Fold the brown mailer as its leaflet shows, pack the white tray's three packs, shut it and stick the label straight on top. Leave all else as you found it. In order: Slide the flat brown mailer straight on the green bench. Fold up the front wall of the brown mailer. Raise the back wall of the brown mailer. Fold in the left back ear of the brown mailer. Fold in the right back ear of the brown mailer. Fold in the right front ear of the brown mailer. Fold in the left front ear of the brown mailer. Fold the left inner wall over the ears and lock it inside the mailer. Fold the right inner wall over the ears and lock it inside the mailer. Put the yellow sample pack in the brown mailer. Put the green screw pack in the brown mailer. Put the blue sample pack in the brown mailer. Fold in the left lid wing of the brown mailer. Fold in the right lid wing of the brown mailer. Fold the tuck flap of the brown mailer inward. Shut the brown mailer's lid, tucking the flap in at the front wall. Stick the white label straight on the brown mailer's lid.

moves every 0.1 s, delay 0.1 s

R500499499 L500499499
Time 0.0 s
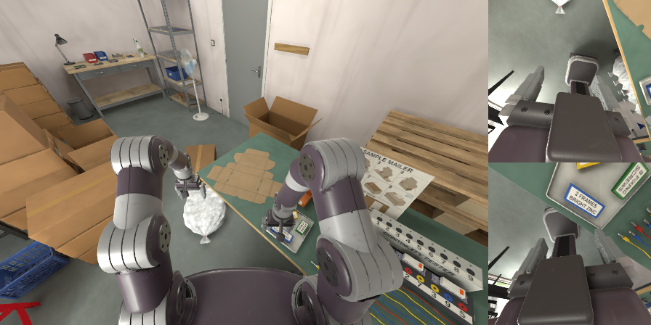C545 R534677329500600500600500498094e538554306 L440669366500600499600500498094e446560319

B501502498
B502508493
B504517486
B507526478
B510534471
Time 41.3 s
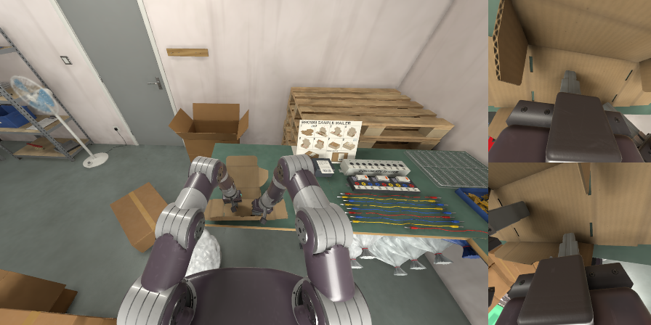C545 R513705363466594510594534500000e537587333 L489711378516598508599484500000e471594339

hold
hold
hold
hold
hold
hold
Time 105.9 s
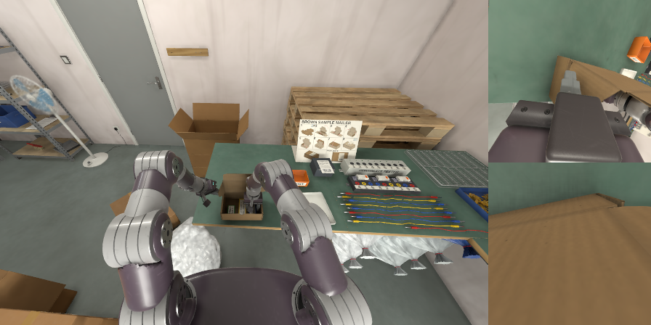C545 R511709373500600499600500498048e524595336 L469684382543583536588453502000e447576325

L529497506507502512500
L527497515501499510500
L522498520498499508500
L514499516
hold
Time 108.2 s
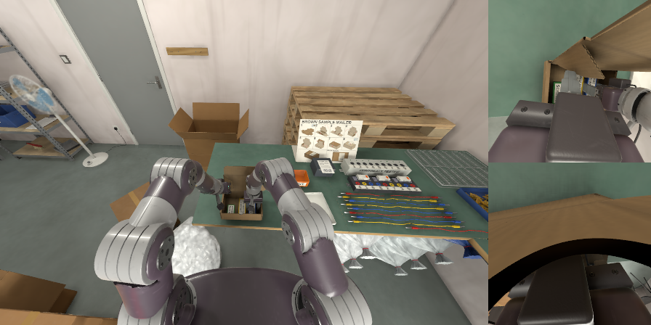C545 R511704372500600499600500497049e524591333 L480684382532584545595469490000e457576317

R500475498 L467502492491498489500
R500491500 L462502501486495490500
L473502503489496494500
R500500500500500500500 L490501501496498498500
R501499498
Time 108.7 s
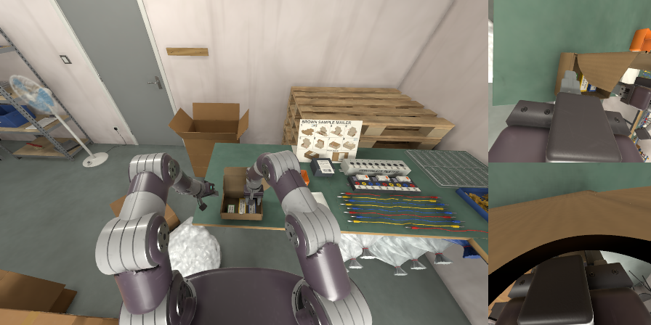C545 R511693373500600499600500497049e525583331 L465684379544582535588453498000e443576324

L502498497
hold
hold
R501501501
L501500500
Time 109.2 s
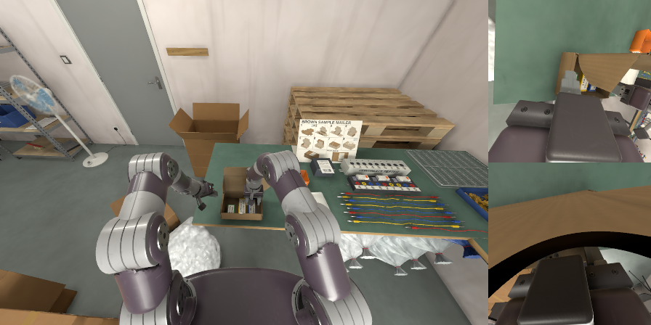C545 R511693373500600500600500497049e525583331 L464684379545583534588453500000e443576324

hold
hold
hold
L501499499
R504491498500500500460 L502499491496502504500
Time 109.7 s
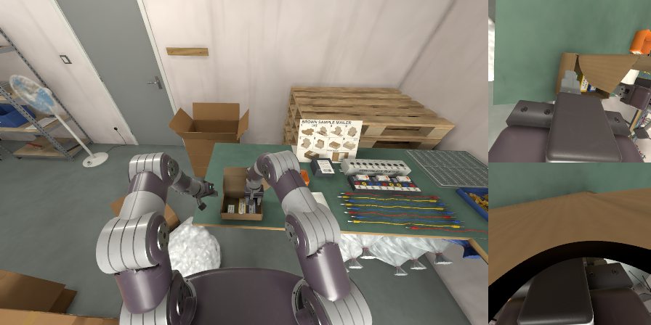C545 R511694373500600499600500497049e525583331 L464684379545583534588453500000e443576324

R512475496500500500460 L503498477489506511500
R525468494500500500460 L508497468485508517500
R540474494 L516496467485508520500
R548484500503504505500 L527497475489506521500
R547492510508513513500 L539500487494503519500
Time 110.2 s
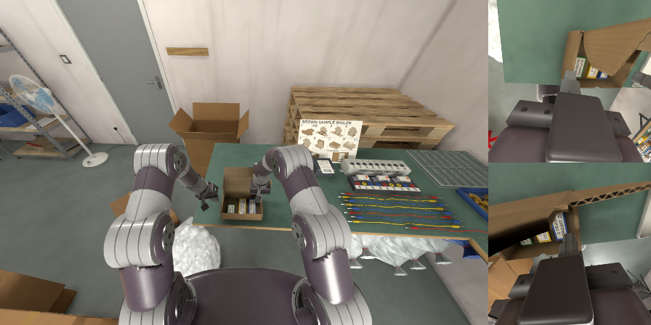C545 R521683371500600500600500497000e532573328 L467683368528595515596472497000e452568324

R544495519511519519500 L545505501500501516500
R542496525510521520500 L542510514504500513500
R534498532507520517500 L531517524506499508500
R520502541502518511500 L516525531507499504500
R502505542496517508500 L505533530506500501500
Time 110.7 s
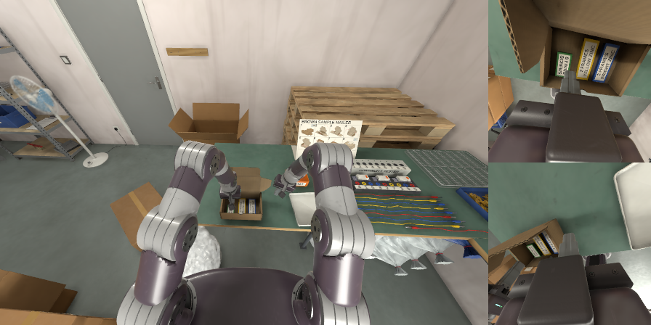C545 R543681382474595519590531470000e553573327 L486688371502599515600499495000e472571327

R488506537490516508500 L499538523504500499500
R476505522487514507500 L498537514
R467503504486512506500 L498533507
R470500495489508505500 L498526502
R483499495 L497520500
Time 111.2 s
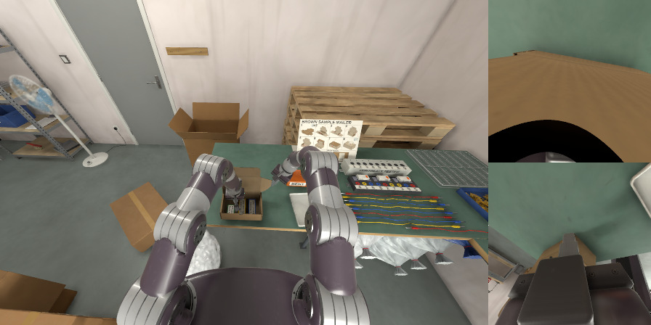C545 R537684396465593511573534441000e553587335 L489706381501598520600500494000e476590334

R494498490499501502500 L498512499
R499498479501502502500 L498509499
R497498473507498502500
R493497472517487502500
R488497475525478499500e498476481
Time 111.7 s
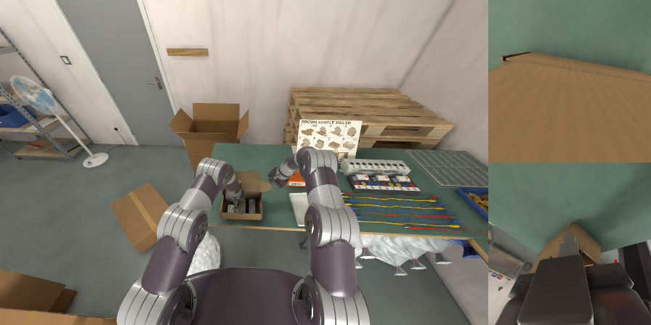C545 R533683390461591512570538439000e552582334 L489710383501598521600500495000e476594337

R485497479529473495500e494482481 Le500507503
R480498484529474492500
R475499488527477489500
R472499495522485487500
R471498503513494486500
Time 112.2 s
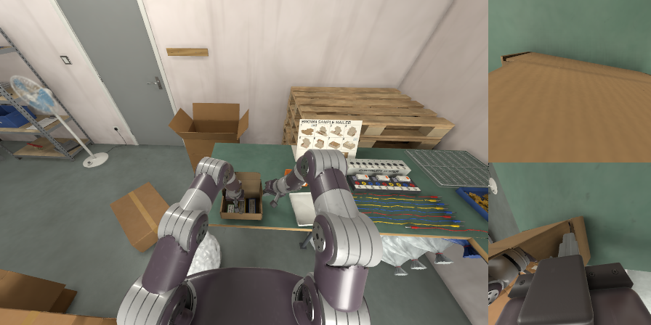C545 R524682381460583539589545495000e547575323 L489710383501598521600500495000e476593337

R472498512505500488500
R476498520499501490500
R483499520498501494500
R491500512499500498500
hold
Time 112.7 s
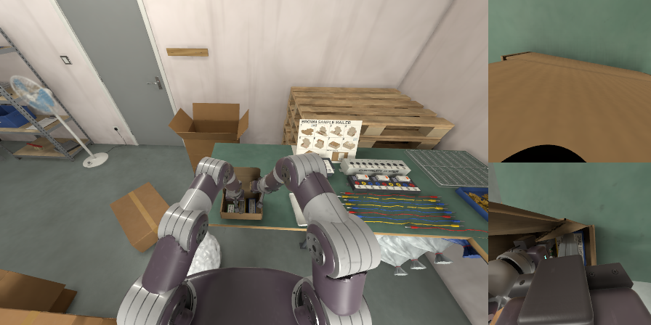C545 R513681386476586545596526501000e535575322 L489710383502598521600500495000e477593337

hold
hold
hold
hold
hold
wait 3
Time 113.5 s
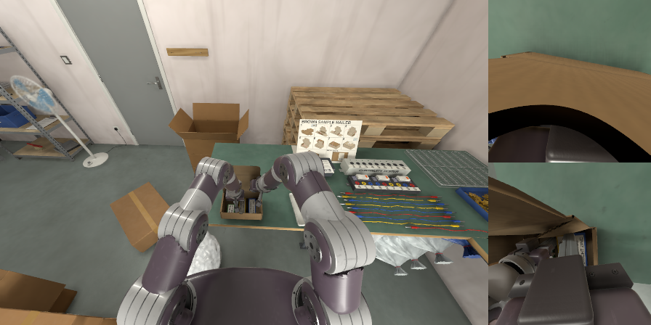C545 R512681387476586545596527502000e535575323 L489710383502598521600500495000e476593337

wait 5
R502499495501500501500
R507499485503499505500
R514500479502498508500 L498499497
R520501480499498510500 L498481492
R525501486495499510500 L498462489
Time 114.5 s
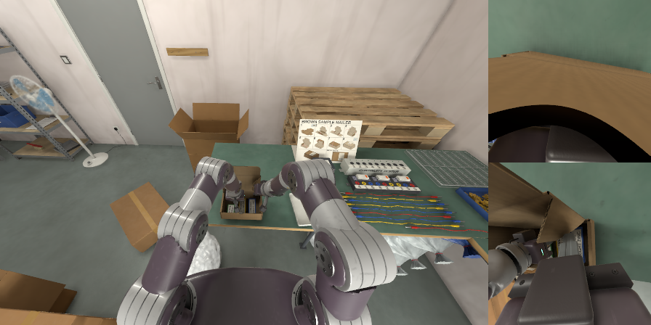C545 R516681380468583547594534504000e539576316 L489709381501598520600500495000e476592337

R530500492491502510500 L498453487
R526501496490503508500 L498462488
R513501498 L499481493
hold
hold
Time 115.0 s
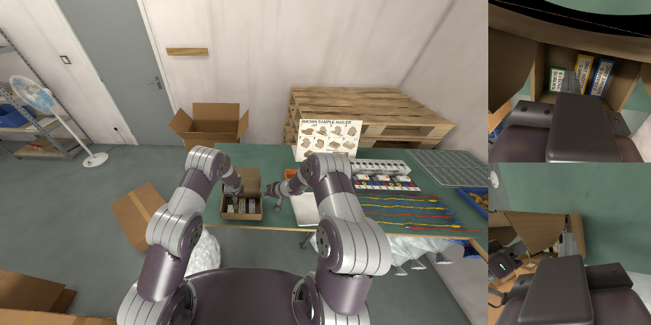C545 R527682378458582538589546498000e550574321 L488693377501598521600500495000e474577330

hold
L499499499
L499499499
R499499498 L498498499
R499499498
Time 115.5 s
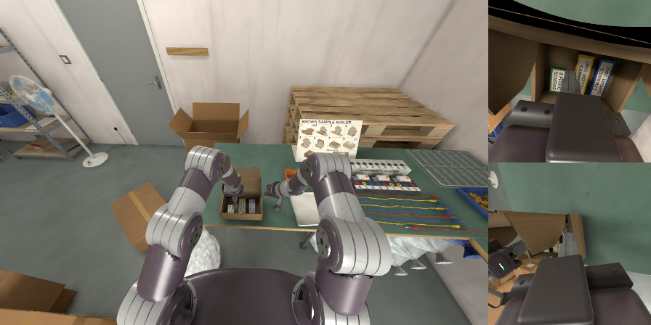C545 R527682377458582538589546498000e550574321 L488693377501598521600500495000e475577330

L499499498
hold
hold
R505479497 L491487481493512502540
R510460496 L483475464488526502540
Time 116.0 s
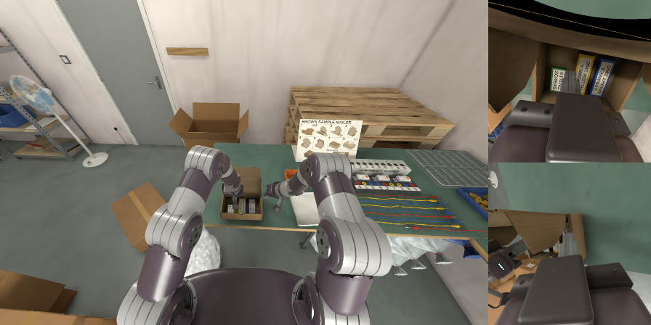C545 R527681377458583538589546498000e550574320 L488692376501598520600500493000e475576329

R509454495500500497500 L477478465490535498540
R505458496499500493500 L473489475494539494529
R501460499498500489500 L471496484497540491500
R497461501497500485500 L470498488501541489500
R494461502497500483500 L471500491504541488500
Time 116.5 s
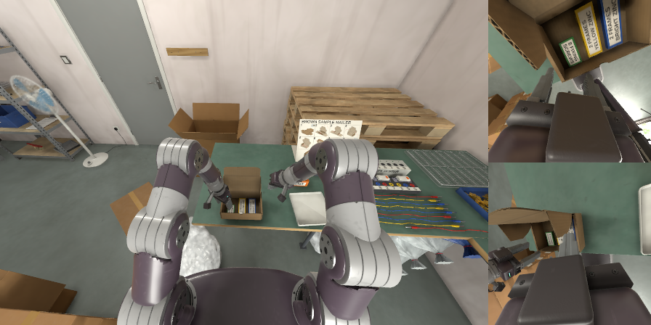C545 R531661376466586537592538497000e549557312 L476684364513599503579491440059e462567327

R490462503497499482500 L478503499507538488500
R488463505497499482500 L486506507509535489500
R484468509498500483500 L490509511511534488500
R477476514499501486500 L491511514514535487500
R470486518499501491500 L497513512512527489500
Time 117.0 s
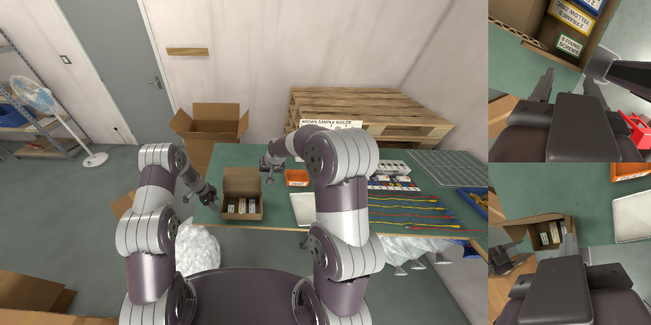C545 R524641379496595532600506496000e539547305 L466688366539592498515492401059e447573330

R465495519 L506515507507514495500
R465499519 L510516503503504499500
R466501519 L507514501501501500500
R469503519 L502510499
R473507518
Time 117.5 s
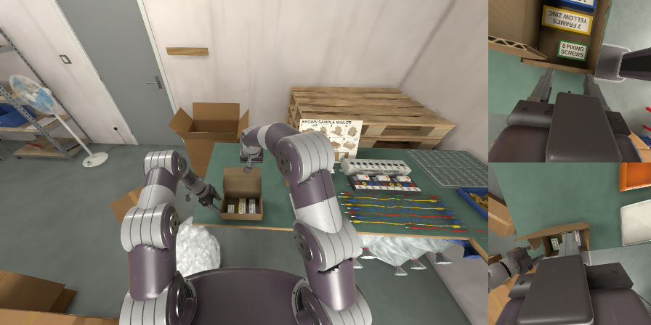C545 R506639389502595530600500495000e528555312 L468695369546589497495500400060e444583334

R481510512
R492511502
R498509495
R500507491
R500508491
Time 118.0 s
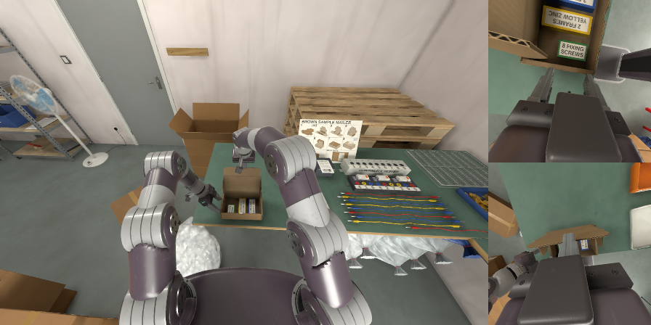C545 R500643393501595531600500495000e523561318 L467695369547588497495499400059e444584335

R500510491
R500511492
R500513491
R500514490
R500515489
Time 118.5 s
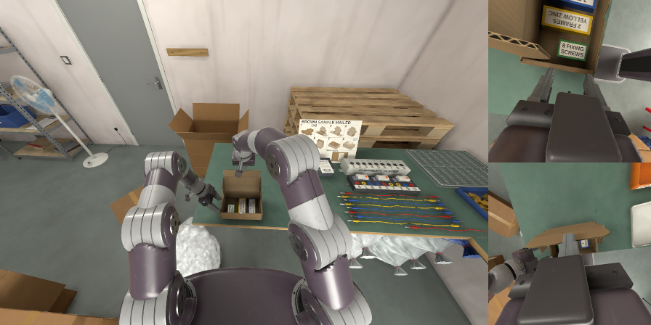C545 R499644389501595532600501495000e523558316 L467695370547588497495500400059e444584336

R500515488
R500515487
R500513483497499499500
R499511478496500500500
R499513475495500500500
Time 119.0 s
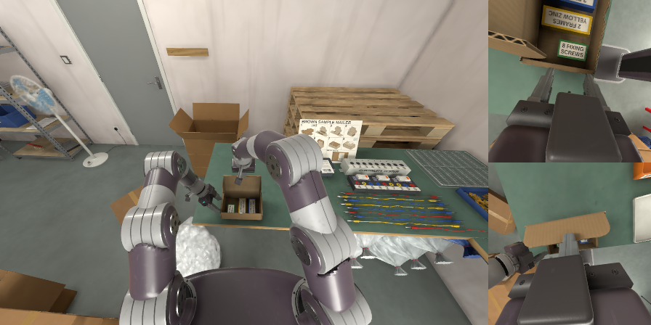C545 R499648381502595530600500496000e523556313 L467695369547588497495499400059e444584335

R499515476495500500500
R499519479495500500500
R500522482494500501500
R500525487494500501500
R500527491495500500500
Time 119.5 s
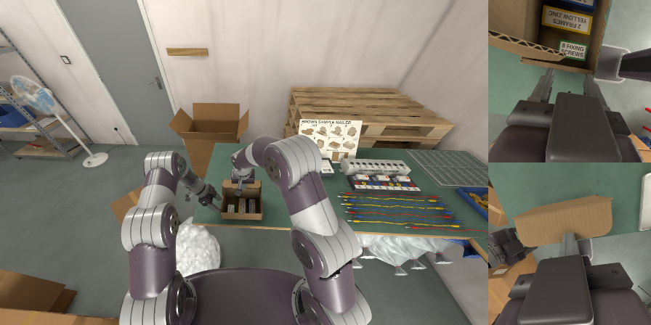C545 R499657371501598521600500495000e522556311 L467695369547588497495499400059e444584336

R500528495495500500500
R500527499495500500500
R500521501496500500500
R500511500
hold
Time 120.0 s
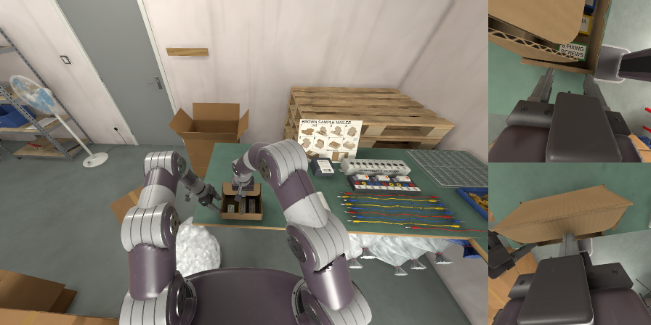C545 R499669370501599514600500495000e520563317 L467695369547588497495499400059e444584335

hold
R501501499
hold
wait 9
R501480503504499500540
R501459507508499500540
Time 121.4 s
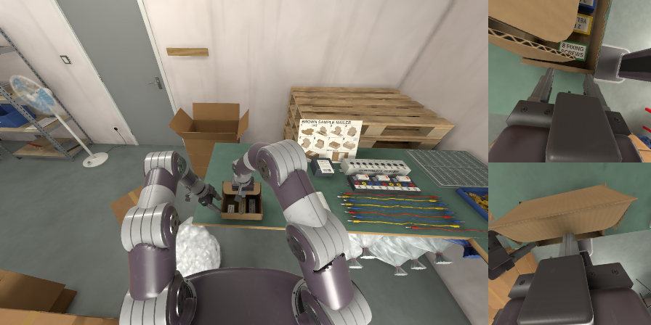C545 R499669370501599514600500495000e520564318 L467695369547588497495499400059e444584335

R501450513508497499534
R501455519506492498500
R500470521503476494500
R498486519501460490500
R498496516499452487500
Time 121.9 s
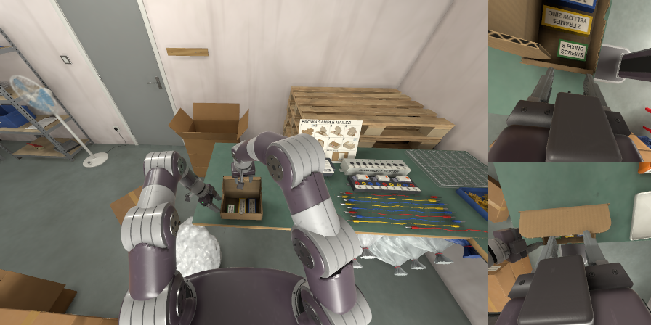C545 R499649377501597525599496512052e523555311 L467695369547588497495499400059e444584335

R498499515499450487500
R498499515499450488500
R498499514499450488500
R498499514499449487500
R498499513499453488500
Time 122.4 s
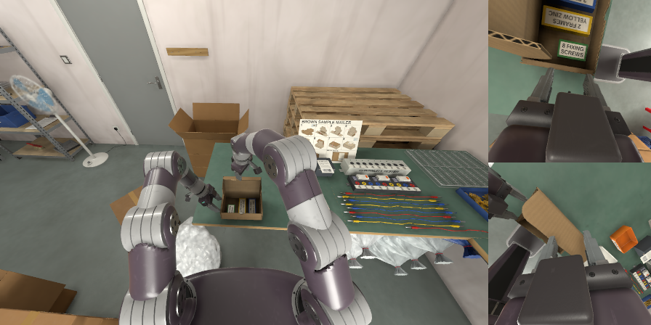C545 R498647384501597524557480580052e523560316 L467695369547588497495499400059e444584335

R499499508500470493500
hold
hold
hold
R500500500500500500500
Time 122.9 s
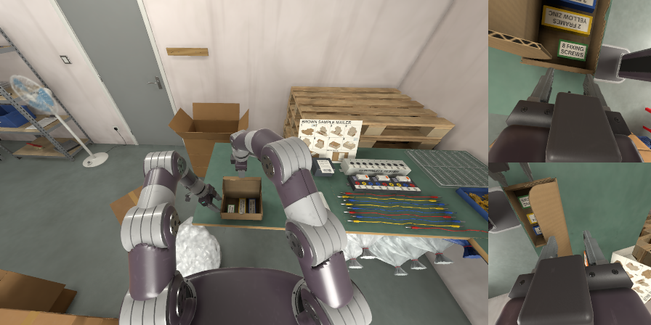C545 R497647389501597524504476597052e522562318 L467695369547588497495499400059e444584335

hold
R500506499
R499516497498500500500
R498524495
R498525492498500500500
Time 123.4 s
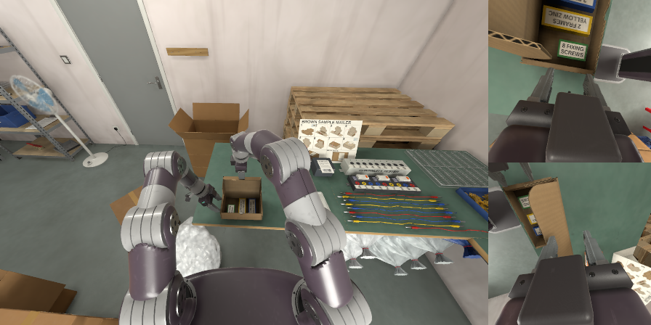C545 R497649389501597523504477597052e522564319 L467695369547588497495499400059e444584335

R499525491497500500500
R500525493496500500500
R500522490497500500500
R500517482498500500500
R500515476497500500500
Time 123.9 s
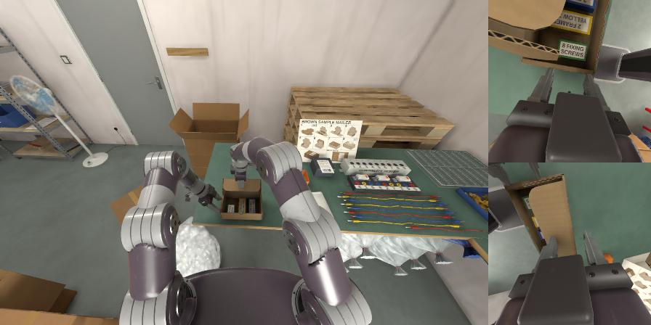C545 R496662385501598517504483598052e520569323 L467695369547588497495499400059e444584335

R500516475495500500500
R500519476494500500500
R500521477494500500500
R500523479494500500500
R500525481495500500500
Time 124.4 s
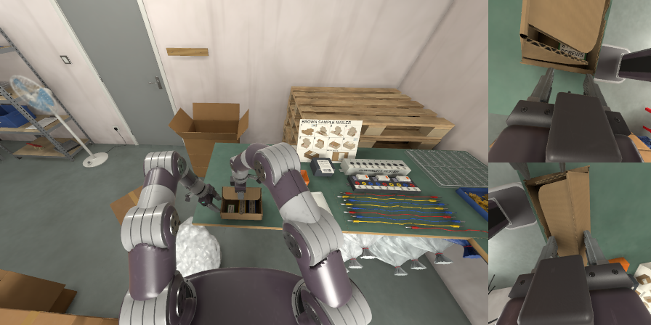C545 R496672373501600509504491599053e518569321 L467695369547588497495499400059e444584335

R500525485499500500500e494507506 Le502502500
R501522489504500500500
R501518492506500500500
R501516493504500500500
R501513494502500500500
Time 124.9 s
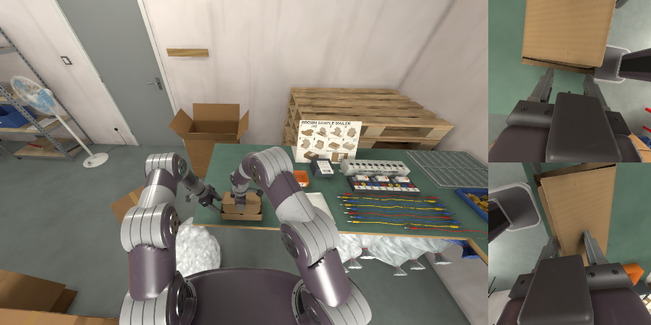C545 R496684366500599510504490599053e516573323 L468696370547588497495499400059e444586335

R501512494500499499500
hold
hold
R501513488491500500503
R501516481486500500500
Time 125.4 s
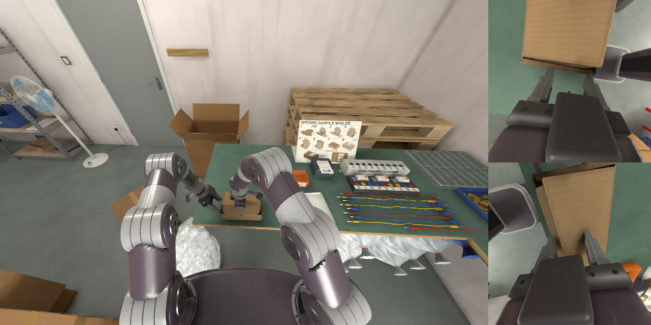C545 R495685366500599516504484599055e514572322 L467696370547588497495499400059e444586336

R501518476484499500500
R499508484487499500500
R500509486491499500500
R500512491495500500500 L501504498
R501509495
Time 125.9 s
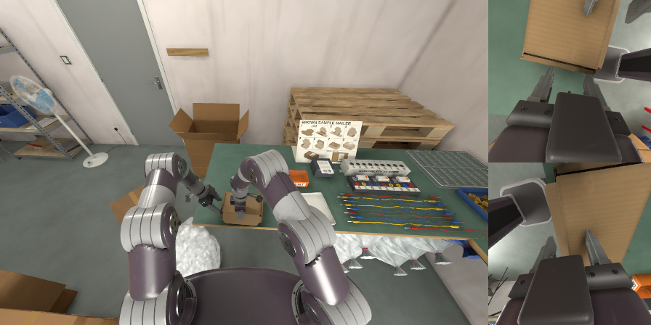C545 R495691357500600496504504600059e514577324 L467696369547588497495499400059e444585335

hold
R501506495
hold
hold
L501495502501501503525
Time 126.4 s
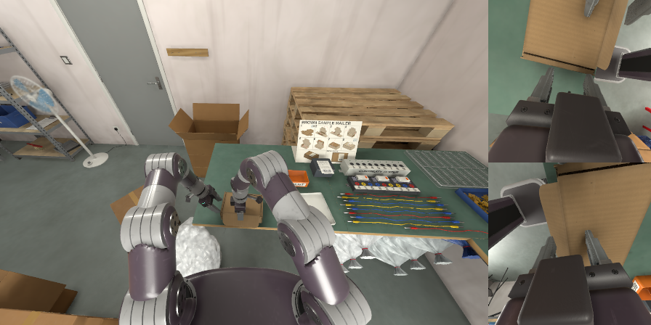C545 R495692357500600497504503600059e514578325 L467697369546589497495499400059e444585335

L501488505501502506500
L504490509502503511500
L506498511502504513500
L505506508501503509500
R501505496 L501510502500501504500
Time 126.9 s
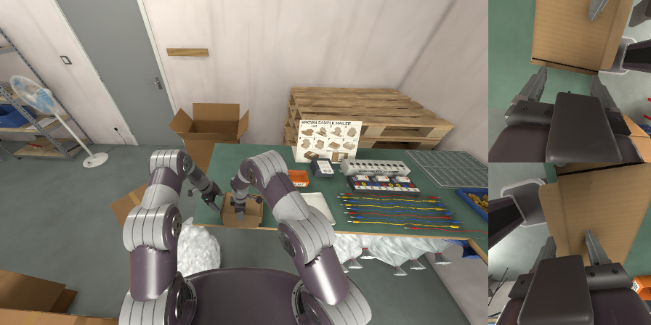C545 R495692357500600497504503600059e514578324 L469694373534594497491500400084e450582334

R500501496 L500507500
R499497496499500499500 L499506499
R497496498506501499500
R496496500512501499500
R495497501515501499500
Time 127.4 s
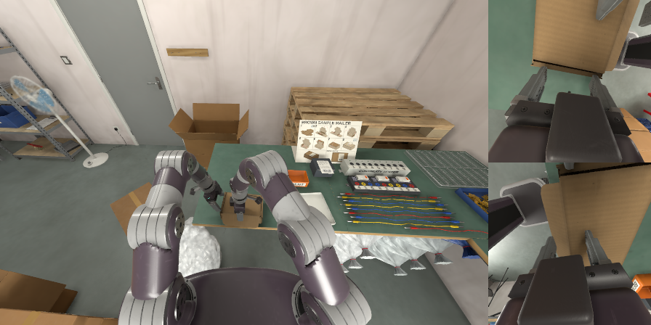C545 R494691356501600500505500600058e513576323 L469695373531595495490499401084e451584336

R495497501516502499500
R494497500516502499500
R494497499516502499500e492500482
R494498499516501500500
R495498499515501500500
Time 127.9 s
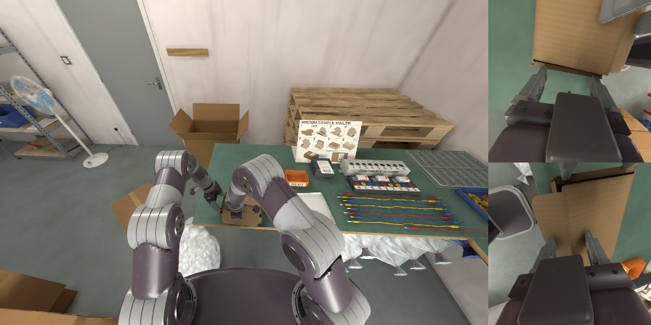C545 R492689357504596528508472596058e509573315 L469695374532595495490499401084e451584336

R496497500510501500500
hold
hold
hold
hold
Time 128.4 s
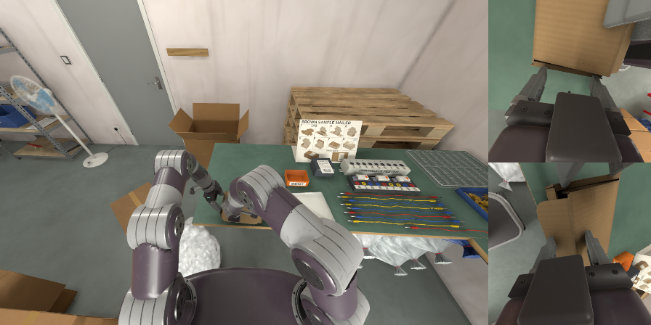C545 R490688357504591542509458590058e509575308 L469695374532595495490499401084e451583336

R501498504501501500500 L500506500
R501495508500502500500 L500508500
R501493509498502500500
R501493509496501501500
R501493509494500501500
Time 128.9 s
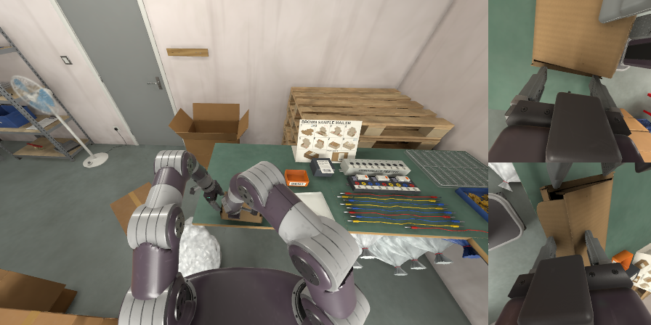C545 R491686360505592540511460591058e509573311 L469695374532595495490499401084e451584336

R501493508492500501500
R501494508491500501500
R501494509491500501500
R501494509491500501500
R501494509490500501500
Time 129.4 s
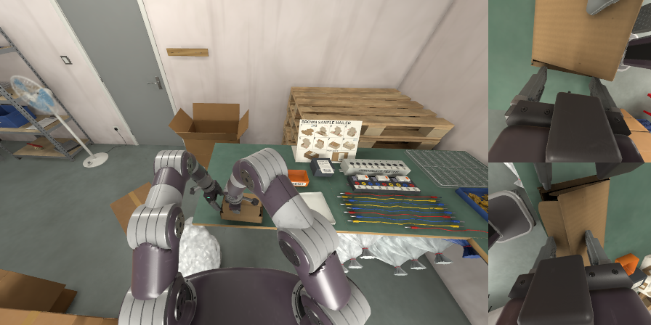C545 R492682363503597525512475596058e510569317 L469695374532595495490499401084e451583336

R501495509490500501500
R501496509490500501500
R501497510490500501500
R501498509491500502500
R500500506
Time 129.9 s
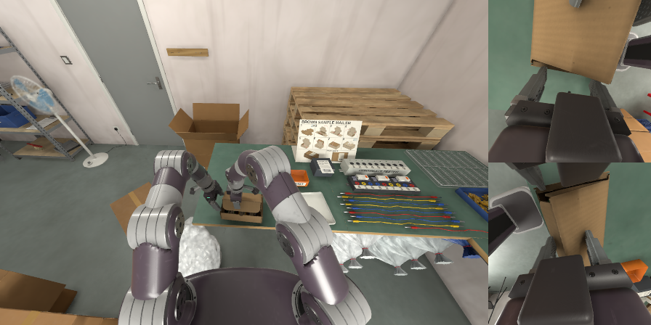C545 R492680367501600506512494599059e514572323 L469695374532595495490499401084e451583336

hold
R500500502500500500500
hold
hold
hold
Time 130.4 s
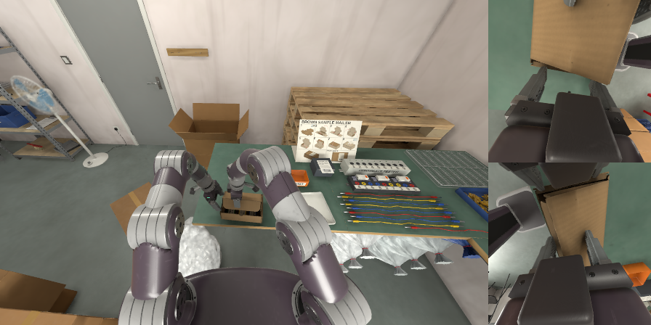C545 R492680368500600503512497599059e515573324 L469695374532595495490498401084e451583336

R500504501499500500500
R500508501497500500500
R500511500499500500500
R500511498502500500500
R501510497505500499500
R501510497505500499500
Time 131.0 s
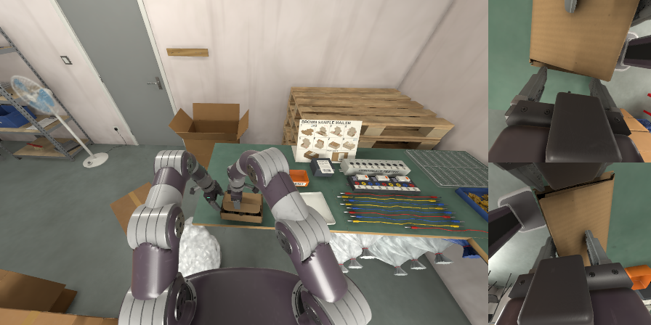C545 R492683368500600502512498599059e514575325 L469695374532595495490499401084e451583336

R500511496505500499500
R500509496504500499500
R500506497
hold
hold
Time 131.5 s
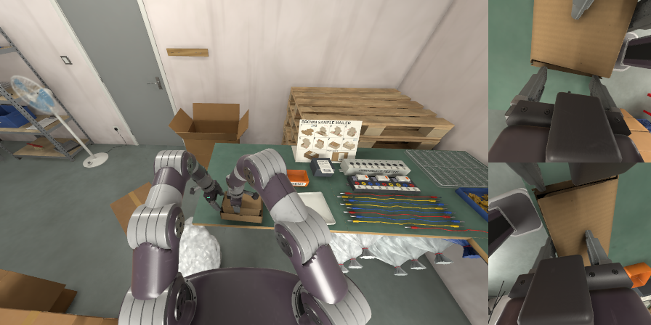C545 R492687366501599511512489599059e512575324 L469695374532595495490498401084e451584336

hold
hold
R501504494498500500500
R501506487496500500500
R502507481492500501500
